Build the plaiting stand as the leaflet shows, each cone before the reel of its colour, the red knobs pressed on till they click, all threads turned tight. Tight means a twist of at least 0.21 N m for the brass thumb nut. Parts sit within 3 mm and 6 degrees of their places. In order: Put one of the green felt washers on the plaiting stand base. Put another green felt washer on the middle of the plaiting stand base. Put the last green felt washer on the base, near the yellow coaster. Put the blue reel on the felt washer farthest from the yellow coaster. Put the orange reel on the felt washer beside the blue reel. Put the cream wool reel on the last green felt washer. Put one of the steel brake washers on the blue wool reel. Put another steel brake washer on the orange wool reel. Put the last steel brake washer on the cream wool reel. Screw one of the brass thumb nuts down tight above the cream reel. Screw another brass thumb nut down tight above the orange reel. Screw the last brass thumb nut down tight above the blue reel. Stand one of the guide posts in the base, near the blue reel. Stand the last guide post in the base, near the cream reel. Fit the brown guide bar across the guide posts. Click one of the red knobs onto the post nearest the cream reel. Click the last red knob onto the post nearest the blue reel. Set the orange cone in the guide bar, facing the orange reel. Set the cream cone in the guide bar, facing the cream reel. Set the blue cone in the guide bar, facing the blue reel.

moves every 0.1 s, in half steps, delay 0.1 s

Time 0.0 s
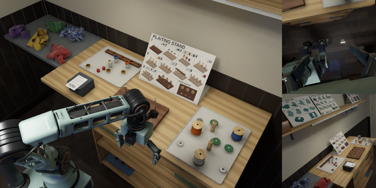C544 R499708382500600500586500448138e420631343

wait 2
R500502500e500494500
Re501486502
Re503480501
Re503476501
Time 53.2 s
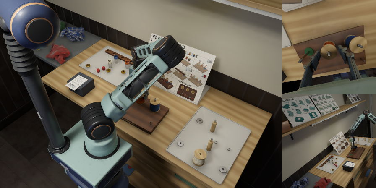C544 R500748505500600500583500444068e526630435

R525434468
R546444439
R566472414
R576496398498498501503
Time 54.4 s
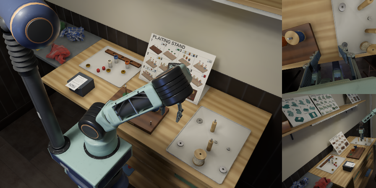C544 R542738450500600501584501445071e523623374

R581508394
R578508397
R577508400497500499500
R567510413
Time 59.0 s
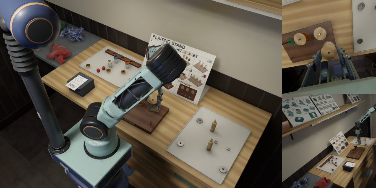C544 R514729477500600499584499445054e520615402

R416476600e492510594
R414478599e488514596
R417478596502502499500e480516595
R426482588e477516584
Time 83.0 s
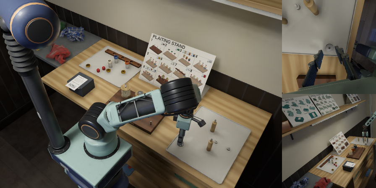C544 R552760437500600500469500405048e529628379

R501530497
R502528499
R499522498
R500516500
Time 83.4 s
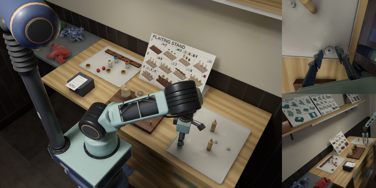C544 R552767436500600500469500405048e533632380

hold
hold
hold
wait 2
R500500500500500500481
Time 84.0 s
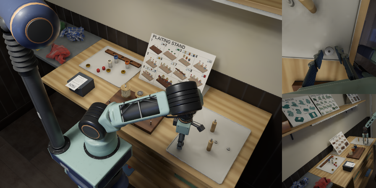C544 R552768436500600500469500405048e533632381

hold
hold
hold
hold
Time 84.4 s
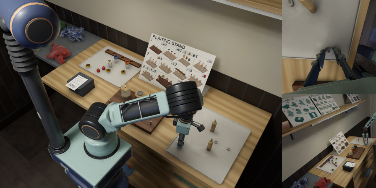C544 R552768436500600500469500405033e533632381

hold
R500490500500500500494
R500470500
R498444501
R494416507
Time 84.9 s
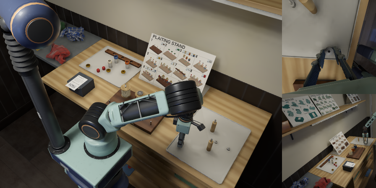C544 R552765436500600500469500405032e532631380

R478410525500496500500
R455424552500492500500
R434448576498490501500
R421468590498488501500
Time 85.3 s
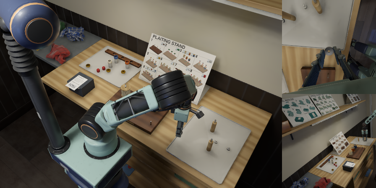C544 R547747442501600501471501404032e522620380

R417482596501486502500
R416484594501486502500
R417484596501486502500e509502572
R415484597501486502500e508506575
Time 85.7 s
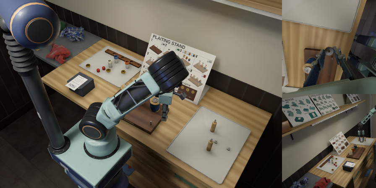C544 R529742462501600499481500402032e522616395

R417484596501488502500e504508581
R417484596502486499500e499508585
R416484594502486499500
R416484594503486501500
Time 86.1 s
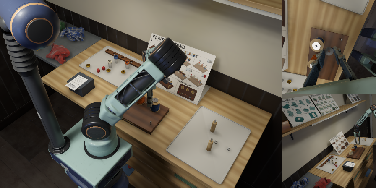C544 R511738483501600499491499400032e522618413

R419486595501488502500
R420486593501488502500
R424488587503488501500
R436490575503488501500
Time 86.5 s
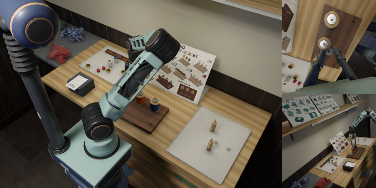C544 R492735504500600499501499400032e519622433

R449498559502492499500
R463510542502494499500
R480516524
R493516509
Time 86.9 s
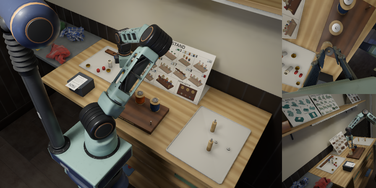C544 R481735517501600499508499400032e515626447

R499512503
hold
hold
hold
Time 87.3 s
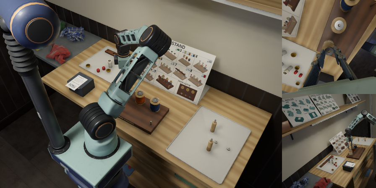C544 R479737519500600500508500400032e515628449

R501506502
R500512504
R497514503e508518509
R498514501e515520505
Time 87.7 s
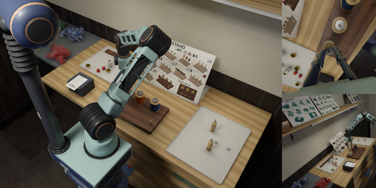C544 R480739519500600500508500400032e515629449

R500516500e515522505
R500520500e514522507
R500520500
R500516500
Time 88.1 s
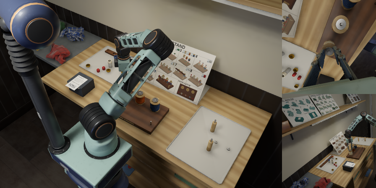C544 R479744519500600500508500400032e518634451

hold
R500502500
hold
hold
R500500500500500500512
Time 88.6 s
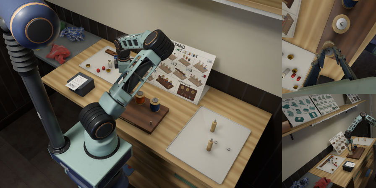C544 R479745519500600500508500400032e518635452

hold
hold
hold
R500488500
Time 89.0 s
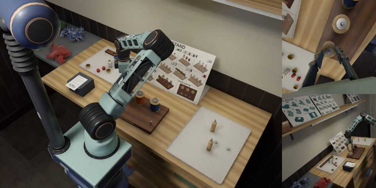C544 R479745519500600500508500400045e518635452

R500470500
R499442498500498500500
R498416496500496500500
R497404477500486500500
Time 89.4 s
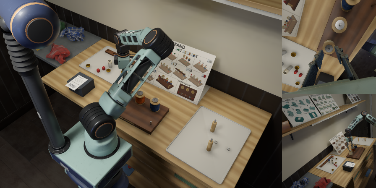C544 R479733519500600501509501400045e517629447

R491402447498468501500
R482412416498450501497
R478430396498438501500e516466409
R477446390497434499500e524482412
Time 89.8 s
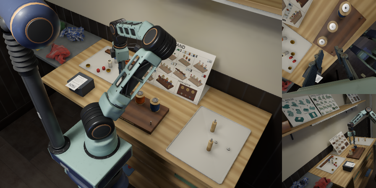C544 R476716506500600501536501407042e517621435

R479452394497436499500e528496417
R481458404497442499500e529506429
R484466422496452502500
R488476440496462502500
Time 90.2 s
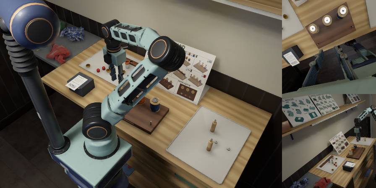C544 R472705484501600502573501431042e522618416

R491484458496474500500
R494490476496486500500
R498496490498494501500
R499500498
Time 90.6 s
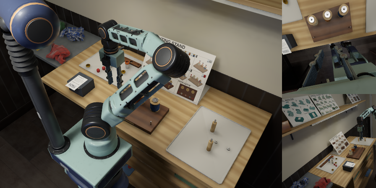C544 R470702477500600500583500444042e526620410

hold
hold
hold
hold
B500503500
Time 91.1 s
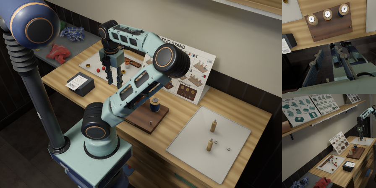C544 R470702477500600500583500445042e526620409

B500509500
B500516500
B501521500
B501526500
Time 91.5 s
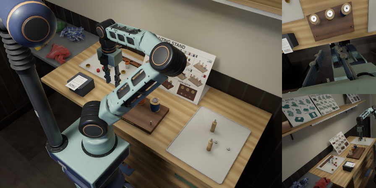C544 R466702480500600500583500445042e521621413

B501530500
B501533500
B501534500
B502534500
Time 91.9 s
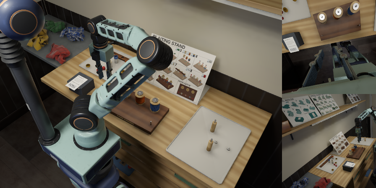C544 R456702488500600500583500445042e513621419

B502535500
B501533500
B501530501
B501525501
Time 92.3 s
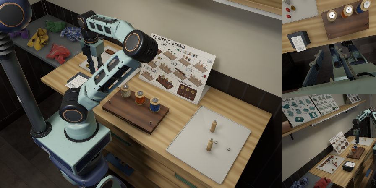C544 R445702497500600500583500445042e502620429

B501521500
B501516500
B500509500
hold
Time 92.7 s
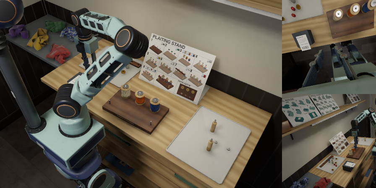C544 R438702503500600500583500445042e494620435

hold
hold
hold
hold
hold
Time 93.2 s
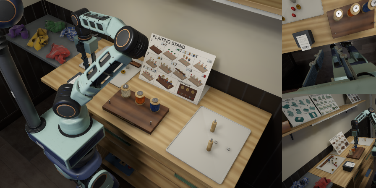C544 R438702502500600500583500445042e494620435

R501498502
R502492506502502499500
R504482509504502498500e486484487
R505474511507504497500e477476477
R506466515509506496500e472472475
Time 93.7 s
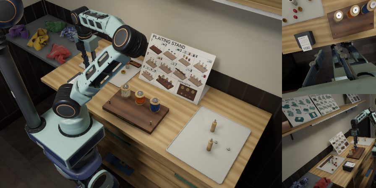C544 R439699504501600502583501444042e492619434

R508460518511506495500e464466472
R507452523511506495500e454462469
R504448524512506493500e446460471
R499446529513506490500e438456472
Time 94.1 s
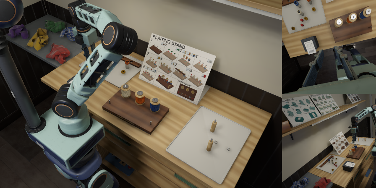C544 R440690508505599510580503440042e485612428

R495444530513504490500e428454474
R491442534513504490500e418454476
R485444537512504488500e411458483
R478450540512502486500e404460493
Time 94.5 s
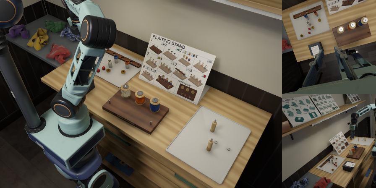C544 R438676516514597521578502437042e464600422

R473462544510500487500e401466503
R466472549508498488500e396470516
R462486555505496487500e396478531
R458502561502496488500e399486545
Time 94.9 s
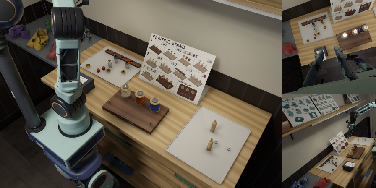C544 R431670526523594526579498438042e442593425

R457518564498496490500e405494558
R458536565497494493500
R463552566494494496500
R465566567493494499500e438518585
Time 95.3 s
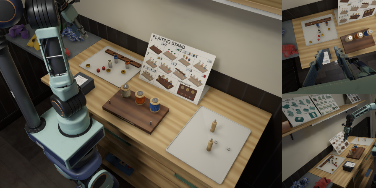C544 R423675539527593525580492441042e427593435

R469578565492494501500e456524590
R478590561489494505500e467530592
R480596556488496507500e476536593
R482602551489496509500e488540590
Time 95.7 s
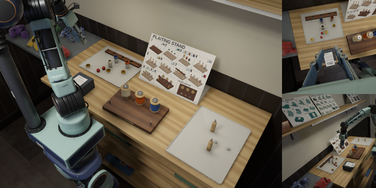C544 R417693553525595517583488445042e415598455

R486602543490498513500e498542583
R489596535491500515500e508542575
R494590531492500516500e516542569
R496586526492500516500e520540563
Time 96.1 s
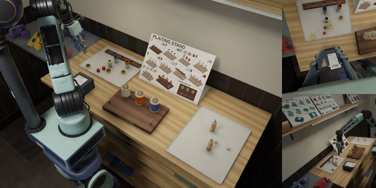C544 R414715562517598508584490447042e413608475

R496576521494502516500e523538553
R495566515495502513500e523534545
R497556512497502512500
R498546512498502510500
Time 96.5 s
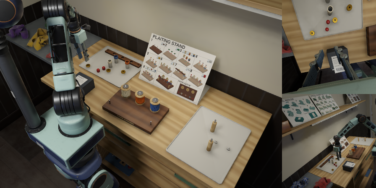C544 R413732566506600502584496446042e417617488

R499536507498502510500
R498524505499502507500
R499512503
hold
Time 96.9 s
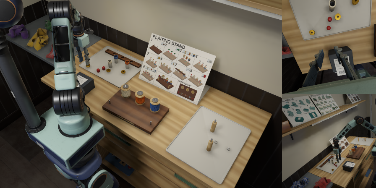C544 R413739568500600500583500445042e420622493

hold
R502500499
hold
hold
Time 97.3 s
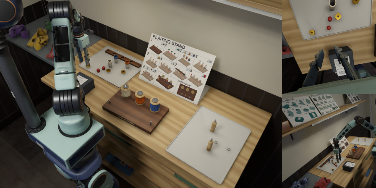C544 R413739568500600500583500445042e420622493

hold
R498508516
R495518535
R494530557498500501500
R492538573
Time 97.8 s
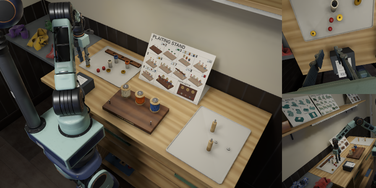C544 R412742573500600500583500445042e420629499

R491546582
R490548585
R492546568
R495542550503500501500
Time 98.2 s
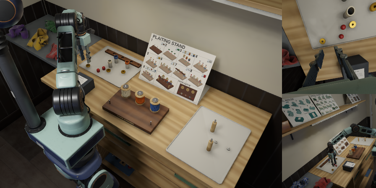C544 R410750588500600499583499445042e419645508

R497534529
R499526513
R500514504
hold
